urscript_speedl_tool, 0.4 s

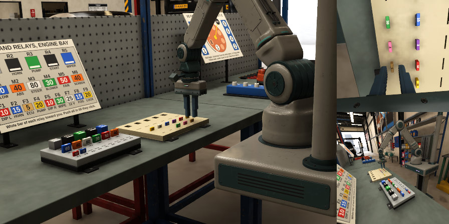R 72 342 1496, 1 100 -1, -79 1 61, 20. Base. Camera 1247, -1 22 98, 100 4 0

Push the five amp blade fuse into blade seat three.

speedl(in_tool([0.000, -0.002, 0.020, 0.00, 0.00, 0.00]), a=5)
rq_move(208)
set_base([0.000, 0.000, 0.000])
